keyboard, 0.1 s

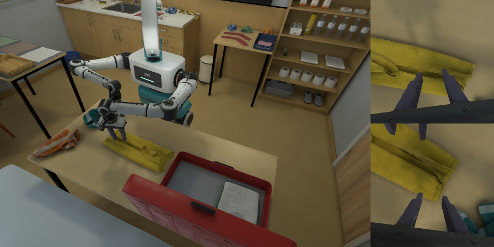R -401 896 933, -6 98 -17, -99 -4 14, 47. L -351 870 788, 5 99 11, -99 3 12, 48. Base. Camera 968, 2 69 73, 100 -3 0

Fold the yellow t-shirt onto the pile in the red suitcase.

R> d1 f3 k1 e3 L> a12 f6 w2 e4
